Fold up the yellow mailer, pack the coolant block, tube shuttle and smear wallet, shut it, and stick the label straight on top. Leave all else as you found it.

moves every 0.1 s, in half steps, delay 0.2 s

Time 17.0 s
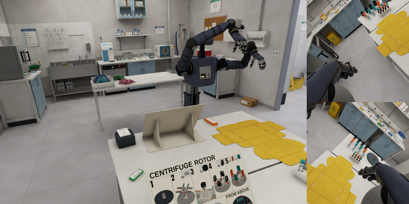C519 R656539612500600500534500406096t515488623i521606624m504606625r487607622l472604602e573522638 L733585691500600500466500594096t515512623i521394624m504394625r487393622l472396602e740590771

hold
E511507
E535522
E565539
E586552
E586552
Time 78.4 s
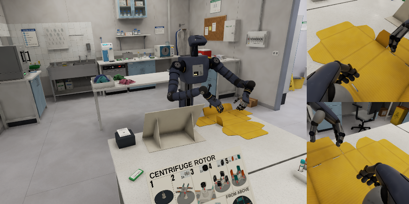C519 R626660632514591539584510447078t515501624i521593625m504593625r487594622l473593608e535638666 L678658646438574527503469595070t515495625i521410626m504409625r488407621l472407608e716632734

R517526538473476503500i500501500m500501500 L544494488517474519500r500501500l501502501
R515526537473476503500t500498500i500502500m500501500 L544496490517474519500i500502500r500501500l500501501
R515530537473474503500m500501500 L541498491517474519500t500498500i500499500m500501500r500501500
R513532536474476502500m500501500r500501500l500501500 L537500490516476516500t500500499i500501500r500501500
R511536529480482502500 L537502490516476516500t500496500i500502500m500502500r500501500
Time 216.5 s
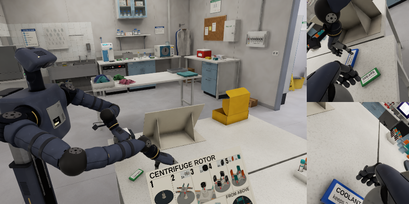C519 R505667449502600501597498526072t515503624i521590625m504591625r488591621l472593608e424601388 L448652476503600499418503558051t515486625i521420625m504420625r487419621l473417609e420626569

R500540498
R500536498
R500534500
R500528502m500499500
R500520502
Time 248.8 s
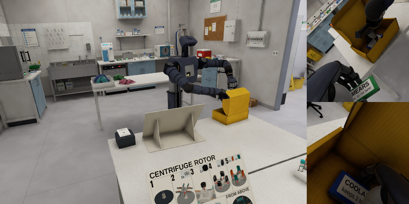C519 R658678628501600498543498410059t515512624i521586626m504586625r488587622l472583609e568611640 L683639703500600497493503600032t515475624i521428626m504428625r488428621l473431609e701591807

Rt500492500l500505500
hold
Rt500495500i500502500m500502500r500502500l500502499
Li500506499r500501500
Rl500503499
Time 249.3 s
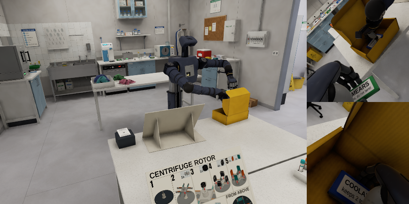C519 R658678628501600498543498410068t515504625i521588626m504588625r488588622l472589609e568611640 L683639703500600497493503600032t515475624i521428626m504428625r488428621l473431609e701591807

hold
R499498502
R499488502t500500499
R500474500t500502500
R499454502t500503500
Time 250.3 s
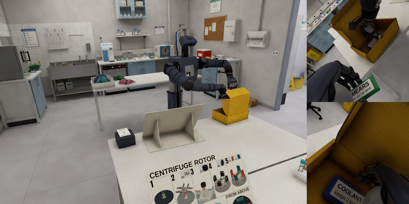C519 R657665629501600498543497410071t515504624i522589626m504590625r488590622l472592608e567605637 L683639703500600497493503600032t516475624i521428626m504428625r487428621l473431609e701591807

R499500502
hold
R495498504t500501500
R467488523498502499500m500499500
R436476541498502496500i499501500m501500500r500499500l500499500e453492480
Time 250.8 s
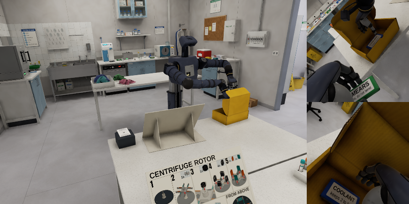C519 R656657630501600498543498410070t515504624i522589626m504590625r488590622l472592608e566601636 L683639703500600497493503600032t516475624i521428626m504428625r487428621l473431609e701591807

R412478536498502496500t500505500i499498500m500499500e430490474
R400484518497502498500t500501500i500498500m500499500e419492476
R396494499498502499500t500504500m500498500r500499500e412494480
R399504484t500499500i500501500m501500500l499503499
R401512471502502501500i500499500m500499500
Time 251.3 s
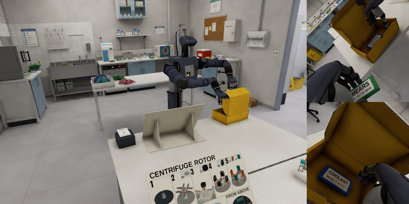C519 R640652637504600495541494409066t515507624i521588626m504589625r488589622l473587610e552600631 L682639703500600497493503600032t516475624i521428626m504428625r487428621l473431609e701591807

R404514463502504501500r500499500
R406518460503504502500e398490503
R409522457t500501500i500501500r500499500l500502499e401488510
R411526453501502503500i500499500m500499500l499503499e404492516
R412528454501502503500i500501500m500500499r500499500l499502499e408490521
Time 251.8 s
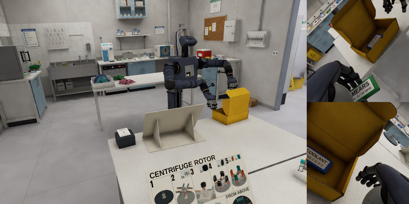C519 R614655629503600496539495408066t515506624i521587626m504588625r488588622l473587610e525599629 L682639703500600497493503600032t516475624i521428626m504428625r487428621l473431609e701591807

R412526454502504501500t500505500i500498500m500499500e414486526
R412524454502504501500t500501500i500501500r500499500l500501499
R409518456501504503500t500504500i500498500m500498500
R407510458501504503500t500499500i500501500m501500500r500499500
R406504460502504501500i500498500m500499500
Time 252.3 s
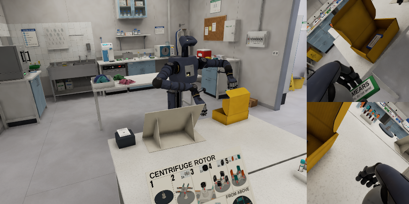C519 R590662617502600497537497407062t515510624i521587626m504587625r488587622l473585610e501596635 L683639703500600497493503600032t516475624i521428626m504428625r487428621l473431609e701591807

R405506461500506500500r500499500
R405512461500506500500
R413520464500504500500
R446514480
R480506494500502500500
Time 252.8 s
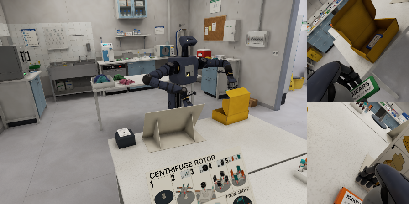C519 R563665605501600498533498405061t515509624i521585626m504585625r488586622l474584610e479589648 L682639703500600497493503600032t516475624i521428626m504428625r487428621l473431609e701591807

R500500500 Lt499490498i499507498
hold
hold
hold
R500516500
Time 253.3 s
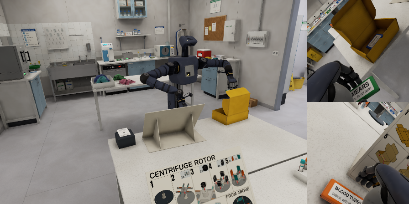C519 R558666603501600498532498405061t515509624i521585626m504585625r488586622l474584610e477589649 L683639703500600497493503600032t515476624i521429625m504429625r487428621l473431609e701591807

R502532501
R502540501
R500538500
R500534500
R498530499498500499500 Li500505499
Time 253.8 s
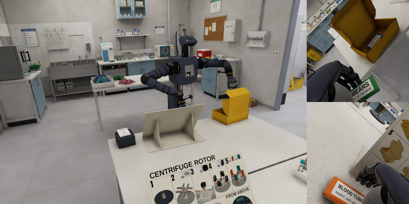C519 R558673604501600498532498405061t515509624i521585626m504585625r488586622l474584610e479592648 L683639703500600497493503600032t515476624i520429625m504429625r487428621l473431609e701591807

R500522500e507500493
R502514501e507498493
Re502498497
R499502502 Lt501489498
hold
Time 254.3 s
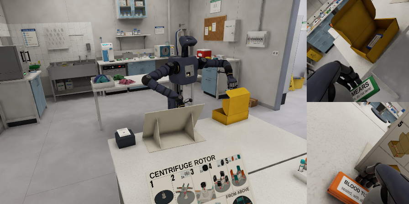C519 R558679603501600497532497405061t515509624i521585626m504585625r488586622l474584610e481592646 L682639703500600497493503600032t515476624i521429625m504429625r487428621l473431609e701591807

Rt500502500i500497500m500497500r500497500l499502499
Rt500505500i500498500m500498500l499501499
Rt500513499i500495499m500497499l499501499
Rt501520498i500491499m500495499l499502498
Rt499500500i500498500m500497500r500497500l499505498
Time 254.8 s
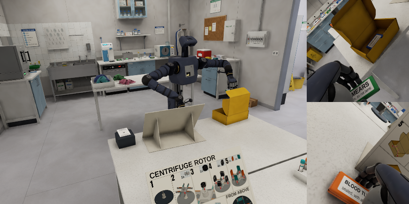C519 R558679604501600498532497405058t515510624i521583626m504583625r488584622l474583611e481592646 L682639703500600497493503600032t515475624i521429625m504429625r487428621l473431609e701591807

Rt500493501l499499499
Rt500498500i500499500m500501500r500496500l499499499
Rt500507499i500495500m500499500r500497500l500494500
Rt501515498i500492500m500497500
Rt501519497i500491499m500495500r500496500l500495500
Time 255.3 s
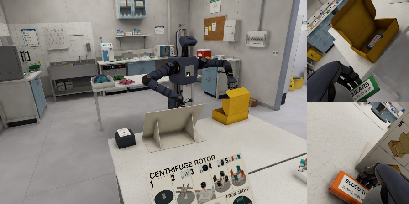C519 R558679603501600497532497405048t515517624i521580625m504580625r488580622l472583609e481592646 L683639703500600497493503600032t515475624i521429625m504429625r487428621l473431609e701591807

Rt501517497r500497499
Ri500490498r500496499
Rt501519496i499487498m500494499l500497500
Rr500497500
Rl500499500
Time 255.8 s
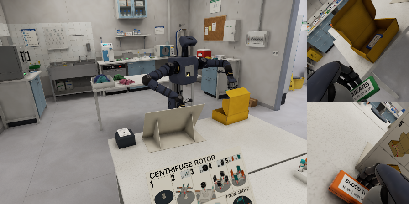C519 R558679604501600498532497405041t515522624i521577625m504578625r488578621l472577609e481592646 L682639703500600497493503600032t515475624i521429625m504429625r487428621l473431609e701591807

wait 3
R500490500
R500476500
R504464501
R515460506
R547460520500498500500
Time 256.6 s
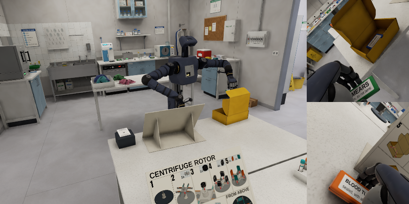C519 R558676603501600497532497405041t516521624i520577625m504578625r488578622l472576609e480591647 L682639703500600497493503600032t515475624i521429625m504429625r487428621l473431609e701591807

R581460534500496500500
R599466539
R603470541500498500500
R600466542500496500500t500520495i500488498r500497500
R595460541500496500500e582508459
